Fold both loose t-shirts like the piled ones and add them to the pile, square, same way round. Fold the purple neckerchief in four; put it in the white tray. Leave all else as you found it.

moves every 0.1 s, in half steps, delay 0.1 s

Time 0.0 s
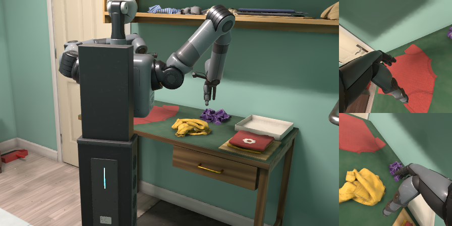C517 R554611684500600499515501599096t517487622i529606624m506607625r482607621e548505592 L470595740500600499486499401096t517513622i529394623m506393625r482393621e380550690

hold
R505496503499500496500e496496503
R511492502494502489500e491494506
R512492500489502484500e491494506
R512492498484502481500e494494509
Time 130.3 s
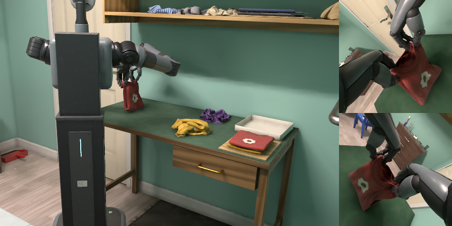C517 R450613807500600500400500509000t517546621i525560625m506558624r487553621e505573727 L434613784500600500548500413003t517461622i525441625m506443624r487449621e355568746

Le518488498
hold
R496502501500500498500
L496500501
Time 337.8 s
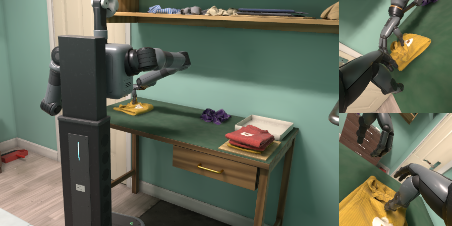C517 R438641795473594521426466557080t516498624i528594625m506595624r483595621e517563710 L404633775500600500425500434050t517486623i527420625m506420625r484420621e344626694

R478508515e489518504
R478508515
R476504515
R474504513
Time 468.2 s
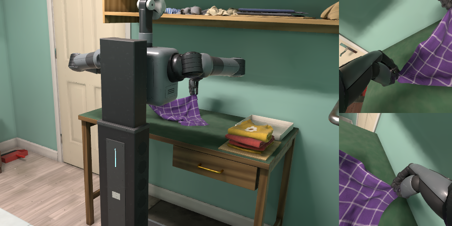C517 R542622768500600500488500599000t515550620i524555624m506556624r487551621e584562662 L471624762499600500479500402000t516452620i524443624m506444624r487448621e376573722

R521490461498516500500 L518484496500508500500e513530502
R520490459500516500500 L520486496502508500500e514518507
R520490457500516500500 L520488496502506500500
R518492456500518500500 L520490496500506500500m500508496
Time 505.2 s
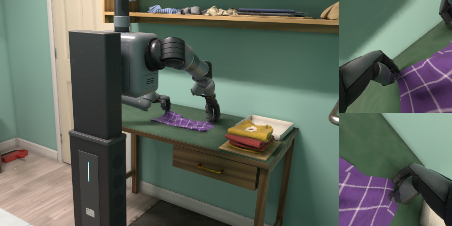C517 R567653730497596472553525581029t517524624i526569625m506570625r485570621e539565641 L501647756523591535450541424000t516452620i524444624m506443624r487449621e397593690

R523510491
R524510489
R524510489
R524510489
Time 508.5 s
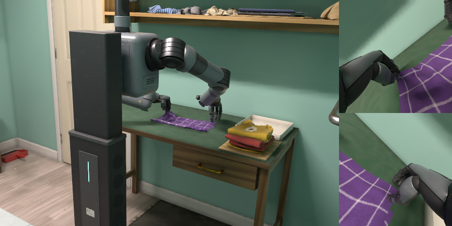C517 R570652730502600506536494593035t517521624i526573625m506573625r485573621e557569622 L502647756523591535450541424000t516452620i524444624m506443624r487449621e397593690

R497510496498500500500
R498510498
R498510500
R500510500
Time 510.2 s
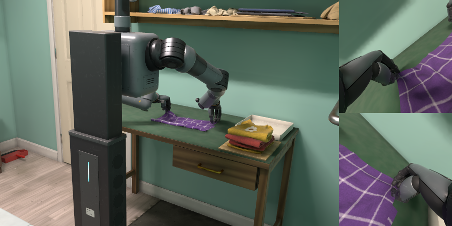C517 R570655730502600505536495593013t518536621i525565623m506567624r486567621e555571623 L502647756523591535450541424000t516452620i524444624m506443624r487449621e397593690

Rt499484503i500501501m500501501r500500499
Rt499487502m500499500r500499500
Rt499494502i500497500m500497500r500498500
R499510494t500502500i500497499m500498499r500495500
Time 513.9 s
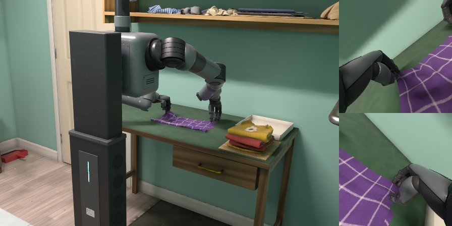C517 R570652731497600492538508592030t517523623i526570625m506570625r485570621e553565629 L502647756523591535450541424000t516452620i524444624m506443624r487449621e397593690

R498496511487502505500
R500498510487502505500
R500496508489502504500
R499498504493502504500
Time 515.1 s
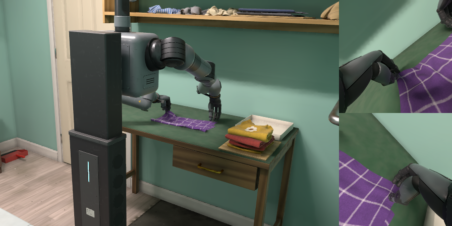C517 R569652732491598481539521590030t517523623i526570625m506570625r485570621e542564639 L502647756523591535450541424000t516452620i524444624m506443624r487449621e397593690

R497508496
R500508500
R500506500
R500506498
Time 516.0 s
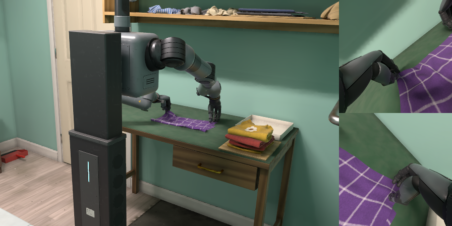C517 R569654732492598481539520590029t517523623i526569624m506569624r485570621e543565639 L502647756523591535450541424000t516452620i524444624m506443624r487449621e397593690

R495504485
R494506481i500502500
R496506480
R494506481
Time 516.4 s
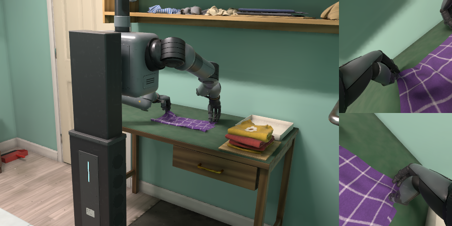C517 R568653730492598482539520590031t517523623i526572625m506570624r485570621e547565636 L502647756523591535450541424000t516452620i524444624m506443624r487449621e397593690

R494506479i500499500e523490483
R496506478i500498500
R496506478
R494506481i500497500
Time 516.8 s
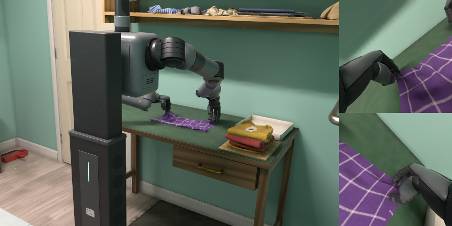C517 R567653727492598482539520590031t517523623i526572625m506570624r485570621e552563632 L502647756523591535450541424000t516452620i524444624m506443624r487449621e397593690

R496506480
R496506480
R496504480
R494504481
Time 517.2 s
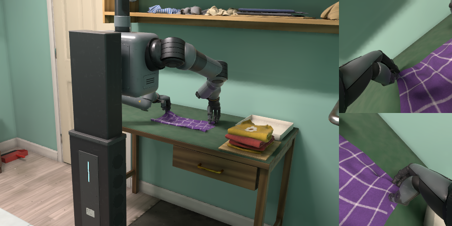C517 R566653723492598481539520590030t517523623i526570625m506570624r485570621e556562628 L502647756523591535450541424000t516452620i524444624m506443624r487449621e397593690

R495504483i500499500
R497504486
hold
hold
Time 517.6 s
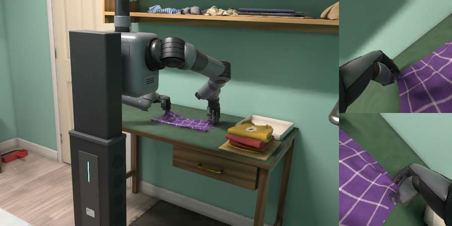C517 R565653720492598481539521590030t517523623i526570625m506570624r485570621e558562625 L502647756523591535450541424000t516452620i524444624m506443624r487449621e397593690

hold
R500504500502500500500t500501500i500498500r500497500
R500504500504500497500t501506499i500496499m500498500r501494500
R500504500504500497500t500501500i500499500m500499500r500497500
R500504500504500499500t501507499i500496499m500498499r500496500
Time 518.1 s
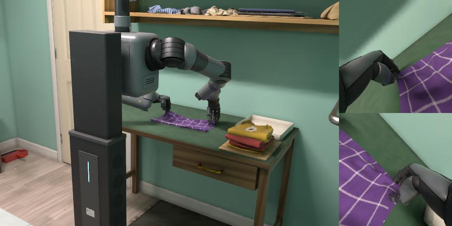C517 R565654720492598483539519590027t517525623i525568625m506570624r486567621e558562625 L502647756523591535450541424000t516452620i524444624m506443624r487449621e397593690

R500502500504500499500t500499500i500499500m500498500r500501500
R500502502504500497500t500501500m500499500r500498500
R502502502504500497500t500509498i500495499m500497500r500498500
R502502502505500497500t500502501i500498501m500497501r500498500
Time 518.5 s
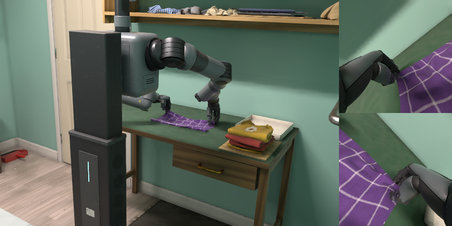C517 R566654721494599486539516591022t517527623i525565624m506567624r486565621e559563624 L502647756523591535450541424000t516452620i524444624m506443624r487449621e397593690

Rt500501501m500497501
R500500502504500499500t500502500i500499500m500499500r500497500
R500502502506500499500t500500501i500499500m500498500r500499500
R500502502505500497500t500502500i500498500r500496500
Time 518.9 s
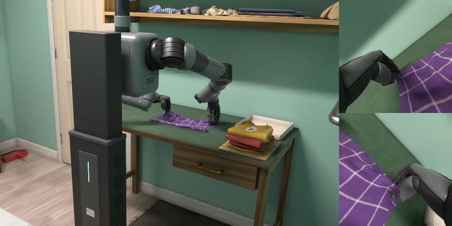C517 R566654721495599489540512591015t517531623i525562624m506564625r486563621e559563623 L502647756523591535450541424000t516452620i524444624m506443624r487449621e397593690

R500500502505500497500t501511497i499493498m500496499r500496500
R500500502t500503500i500499500m500496500r500498500
R500500502504500499500t500506498i500498499m500498499r500497500
R501500504506500499500t501514495i499493498m500496499r500497500
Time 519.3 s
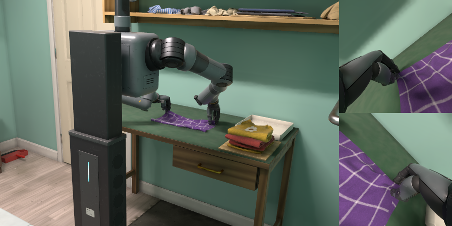C517 R566655722497600492540508591004t518538622i524557623m506560624r486559621e559565621 L502647756523591535450541424000t516452620i524444624m506443624r487449621e397593690

R500500502506500499500t503525489i499486495m500493497
R502500500505500497500r500498500
Rt503522490i499486495r500498500
R500500500504500499500m500493497
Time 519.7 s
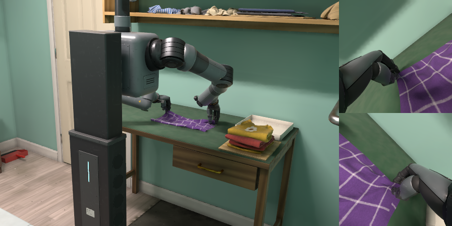C517 R566654722498600496540504592000t517542621i524557624m506558623r487556621e560566620 L502647756523591535450541424000t516452620i524444624m506443624r487449621e397593690

Rt503522489i499485493r500498500
R500500500502500498500t504522489i499484493m500492497r500498500
R502498500504500497500
hold
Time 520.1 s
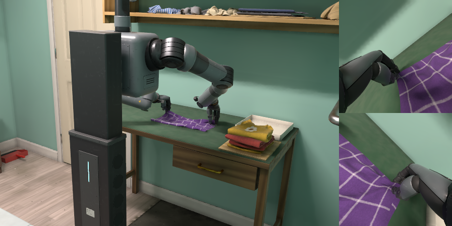C517 R566654723499600498540502592000t516543621i524557624m506558624r487553621e560567619 L502647756523591535450541424000t516452620i524444624m506443624r487449621e397593690

hold
hold
hold
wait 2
R497494496
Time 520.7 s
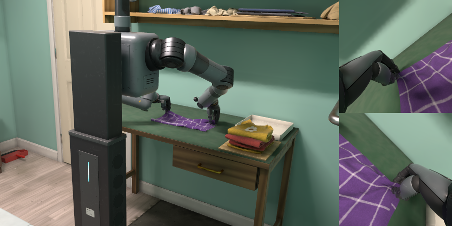C517 R566654723500600500540501592000t516543621i524557624m506558624r487553621e560567618 L502647756523591535450541424000t516452620i524444624m506443624r487449621e397593690

R497488495
R499484494
R499484496
R497484496
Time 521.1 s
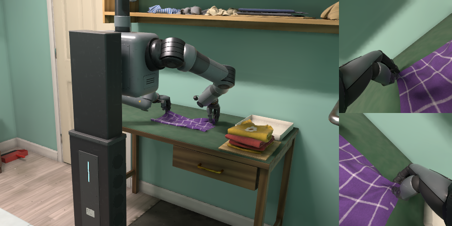C517 R566652722500600500540500592000t516543621i524557624m506558624r487553621e561566617 L502647756523591535450541424000t516452620i524444624m506443624r487449621e397593690

R497484495
R497484495e511482492
R499486494
R500490498
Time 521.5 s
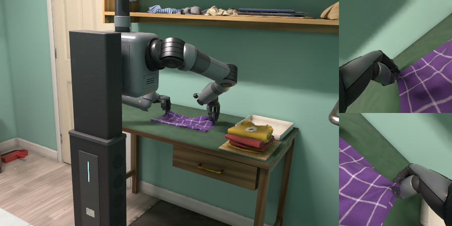C517 R566649720500600500540500592000t516543621i524557624m506558624r487553621e563563616 L502647756523591535450541424000t516452620i524444624m506443624r487449621e397593690

hold
R500500500
hold
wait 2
R493490485507502496500 L500492500495500503500
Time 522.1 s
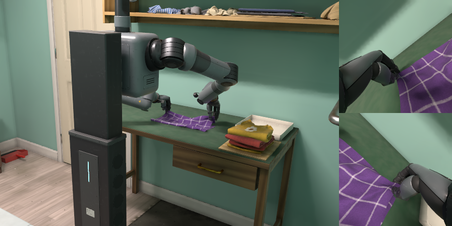C517 R566648720500600499540501592000t516543621i524557624m506558624r487553621e564562615 L502647756523591535450541424000t516452620i524444624m506443624r487449621e397593690

R486482472515504493500 L500484502487500509500
R485478466517506493500 L500478500484500511500
R485478468517506493500 L500478498482500512500
R484478469519506492500 L498480498482500512500
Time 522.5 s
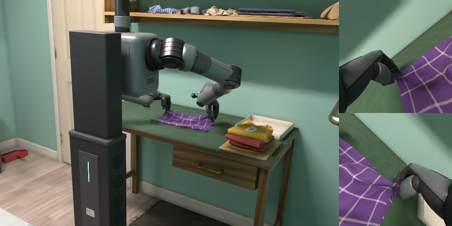C517 R563645716504600508542492590000t516543621i524557624m506558624r487553621e566564607 L502644756518594528448533421000t516452620i524444624m506443624r487449621e397590694

R482480469517506493500 L495480497484500511500
R482482469509508496500 L492476489489500506500e492476520
R482482469502508500500 L488472482495500503500
R480482469498506500500e509486482 L485472478
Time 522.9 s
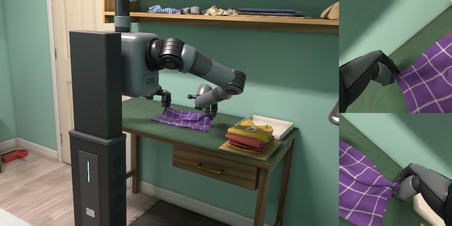C517 R560640710509598518546480587000t516543621i524557624m506558624r487553621e568568598 L501640755511598517446520418000t516452620i524444625m506443624r487449621e397584698

R477484468498506500500e509484484 L485472476498500502500
R479484467498508500500e507490482 L485470476
R480486469496508503500 L485470476498500500500
R482484471496506503500 L483472477496500501500
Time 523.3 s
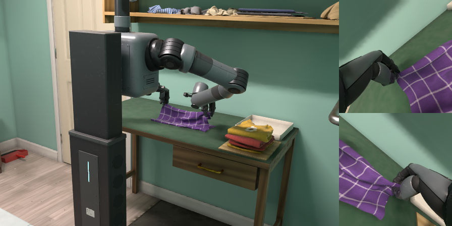C517 R556637703510598516550481584000t516543621i524557624m506558624r487553621e570565594 L497634750510598516446519418000t516452620i524444625m506443624r487449621e392582699

R480488469498506500500 L483474475496500503500
R482490469498504500500 L482476473
R482494471 L482478473498500502500
R482494471496500501500 L482480473
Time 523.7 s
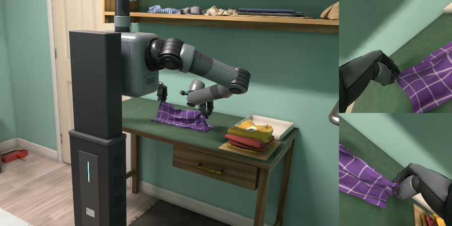C517 R551634696509599515554483582000t516543621i524557624m506558624r487553621e570564590 L494628744509599514446517418000t516452620i524444625m506443624r487449621e387580699

R482498471 L482484471496500503500
R482498473498500502500 L482484471
R482498473498500502500e504490487 L482482471
R482496473 L480482471498500500500
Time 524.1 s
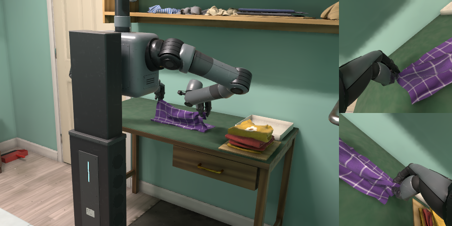C517 R548633690508599513554485583000t516543621i524557624m506558624r487553621e571564586 L490624738508599512446515417000t516451620i524444625m506443624r487449621e382578698

R483496475496500501500 L482484473
R491498484 L489490484498500502500e490490502
Le497492507
hold
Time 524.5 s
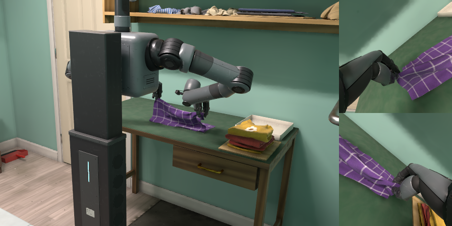C517 R544632685508599511554486583000t516543621i524557624m506558624r487553621e571562584 L486621733508599512446514417000t516451620i524444625m506443624r487449621e378577697

hold
hold
hold
hold
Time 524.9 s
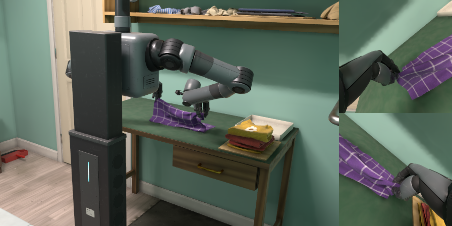C517 R545633685508599511554487583000t516543621i524557624m506558624r487553621e571562584 L486621733507599511445513417000t516451620i524444625m506443624r487449621e379576698

hold
hold
R496506491502500500500 L503504504502500500500
R491510484504500499500 L504506507504500497500
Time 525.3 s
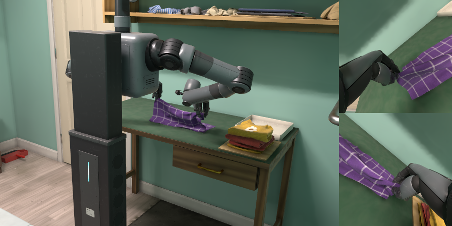C517 R545633685508599511554487583000t516543621i524557624m506558624r487553621e571562584 L486621733507599511445513417000t516451620i524444625m506443624r487449621e379576698

R491512484505500497500 L506508509504500497500
R496510489 L506508509504500497500
R499510494504500497500 L506510511504500497500
R505508503 L508510511
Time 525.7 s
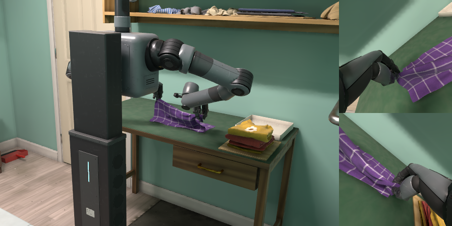C517 R543635682509599514554483582000t516543621i524557624m506558624r487553621e571564581 L487622735509599514446516418000t516452620i524444625m506443624r487449621e379577697

R506508509502500500500 L508510511502500498500
R509506513502500500500 L509510513504500499500
R511506514504500497500 L509510513504500499500
R511506516504500497500 L509510513504500497500
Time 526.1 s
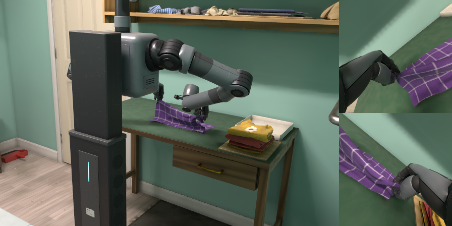C517 R544636684510598516554481582000t516543621i524557624m506558624r487553621e570565582 L489625737510598516446519418000t516452620i524444625m506443624r487449621e381579697

R511506516504500497500 L509512513
R512506518504500497500 L509514515504500497500
R514508518504500497500e498502513 L509514516505500497500
R514508520505500497500 L509516515
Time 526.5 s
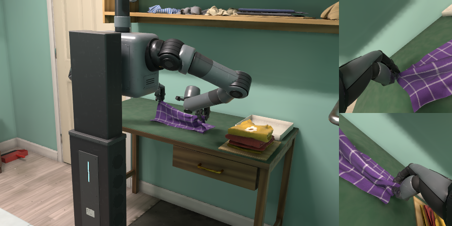C517 R547638688512598518553478582000t516543621i524557624m506558624r487553621e570567583 L491627740512598518446522418000t516452620i524444625m506443624r487449621e383581697

R514506520 L509516515504500497500
R514506518504500499500 L509514515504500497500
L506508509
R502502502 L503502504502500500500
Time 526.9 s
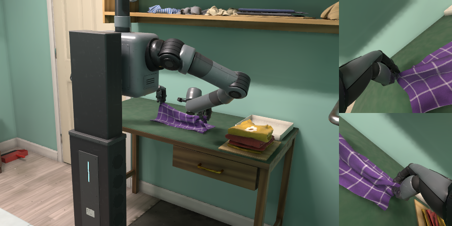C517 R550639692514597521553475581000t516543621i524557624m506558624r487553621e569568586 L493631744514597520447525419000t516452620i524444625m506443624r487449621e385583696

hold
R500500500
hold
hold
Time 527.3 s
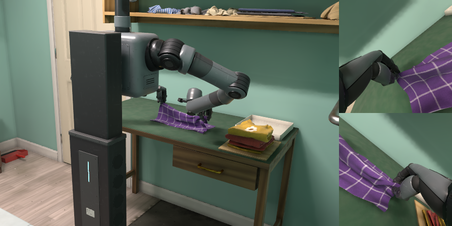C517 R550640692514597521553475581000t516543621i524557624m506558624r487553621e569568586 L494631744514597521447525419000t516452620i524444625m506443624r487449621e385583696

hold
R503502504502500498500 L503506505502500498500
R505506507 L507514513
R508508511502500498500 L509518516502500498500
R508506511504500499500 L511516516504500499500
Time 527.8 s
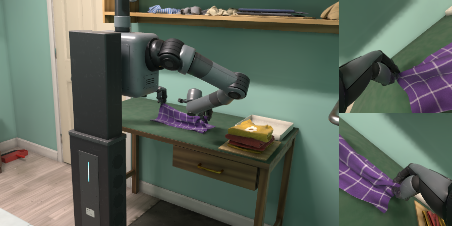C517 R551640693515596522553473581000t516543621i524557624m506558624r487553621e569569586 L494632746515596522447526419000t516452620i524444625m506443624r487449621e386584696

R508506511504500499500 L511516514504500499500
R508506509504500497500 L509516513504500497500
R506506511504500497500 L509518513
R506508511504500497500 L509518515504500497500
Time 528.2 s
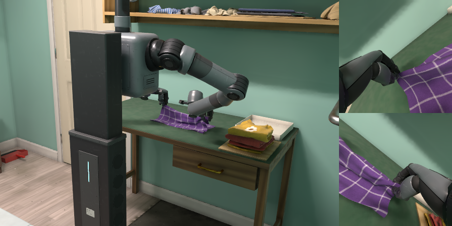C517 R553642695516596524552471580000t516543621i524557624m506558624r487553621e568570587 L497636749516596524447529420000t516452620i524444625m506443624r487449621e389586695

R508510511504500497500 L511518514505500497500
R510510508505500497500 L507518515505500497500e512506498
R508508509505500497500 L509518513505500497500e512506498
R506510509505500497500 L506520511505500497500
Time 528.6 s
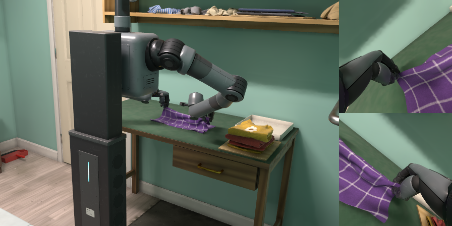C517 R555644698518595527552467579000t516543621i524557624m506558624r487553621e567572588 L499640752518595527448532421000t516452620i524444624m506443624r487449621e392588694

R506512509505500497500 L506522511505500495500
R506510509505500497500 L506520511505500495500
R508510509505500497500 L506520511505500497500
R506512509505500497500 L506520511505500497500
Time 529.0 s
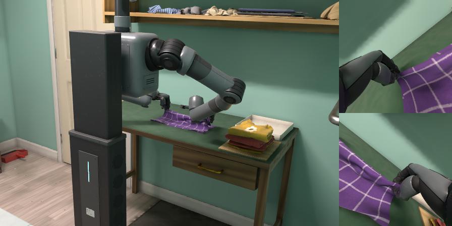C517 R556646700520593531551463578000t516543621i524557624m506558624r487553621e565575589 L500644755520593531449537422000t516452620i524444624m506443624r487449621e395590693

R506514509505500497500e494508509 L506520509505500495500
R505514507505500497500 L505520507505500495500
R503508505504500497500 L503512505
L500504502502500500500
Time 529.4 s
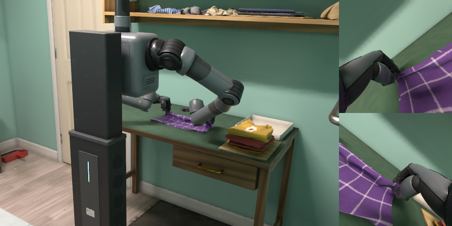C517 R557649702522591535550459576000t516543621i524557624m506558624r487553621e564577590 L502649757523591534450541424000t516452620i524444624m506443624r487449621e398593690

hold
hold
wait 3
R502500502t504519491i499485494m500493497 Lt504483491i499515493m500508496
R503498504t502508497i499493497m500497499r500504500 L502498502t503494498i499508497m500504498r500497500
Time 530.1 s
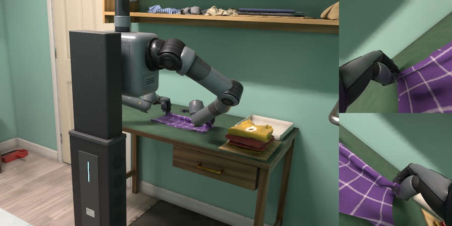C517 R558649702523591535550458576000t516543621i524557624m506558624r487553621e564577591 L502649757523591535450542424000t516452620i524444624m506443624r487449621e398593690

R503496505t501493502i500502500m500503500r499508500 L503498504t502510502i500499499m500498499r499493500
R503496505t501490503i500504501m500503501 L503498504t501513503i500498500m500498500r499493500
R503498505t501484503i501509501m500508501r499509500 Lt501519503i501493500m500494500r499492500
R503498505t500492502i500504501m500503501r500503500 L503498504t501511502i500496500m500497500r500496500
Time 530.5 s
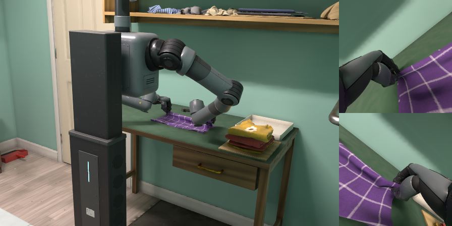C517 R558649703523591535550458576004t517538622i525558624m506560624r486559621e564577591 L502649758523591535450542424000t517459622i524443624m506442624r487443621e399593690

R503496505t500492500i501507500m500506500r499507500 Lt500507501i501494500m500495500r499494500
R503496505t500499500i500501500m500501500r500501500 L503498504i500497500
R503498505t500495500i501506500m500506500r499506500 Lt500503500i500496500m500496500r500495500
R503498504t500499500i500501500m500501500r500501500 L503498504t500502500
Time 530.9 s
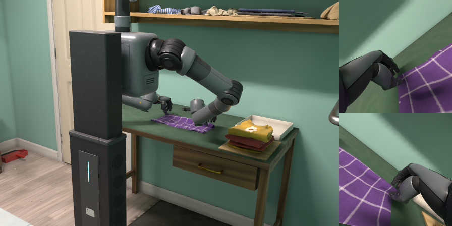C517 R559648704523591535549458576022t517528624i525566625m506566625r486566621e564577592 L503649758523591535450542424018t517470624i525436624m506436624r486436621e399593690

R503498504t500494500i501506500m500506500r499507500 Lt500503500i500497500m500497500r500497500
R503498505t500499500i500501500m500501500r500501500 L502498502t500503500m500497501
R503498505t500494500i501506500m500506500r499506500 L502500502t500504500i500497501m500496501r500497500
R503498505t500499500i500501500m500501500r500501500 L503500504
